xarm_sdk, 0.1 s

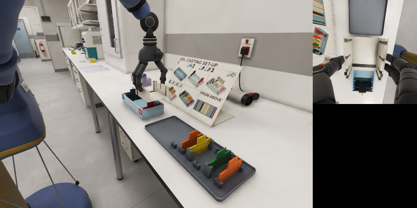R 626 -395 177, 0 -1 -100, -99 13 0, 109, tips 0 -67 177, 15 64 179, -15 64 179. Base. Camera 199 -951 397, 58 70 -42, 77 -64 -1
arm.set_servo_cartesian([625.6, -395.1, 177.0, -179.8, -0.7, -97.5])
arm.set_gripper_position(606)
arm.move_thumb(0.0, -66.8, 177.2)
arm.move_index(15.2, 64.3, 178.5)
arm.move_middle(-15.2, 64.3, 178.5)
base.move(0.0, 0.0, 0.0)

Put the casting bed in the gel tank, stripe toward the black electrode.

arm.set_servo_cartesian([632.8, -340.3, 175.6, -179.8, 0.0, -97.4])
arm.set_gripper_position(522)
arm.move_thumb(0.0, -51.7, 177.6)
arm.move_index(15.2, 52.5, 178.8)
arm.move_middle(-15.2, 52.5, 178.8)
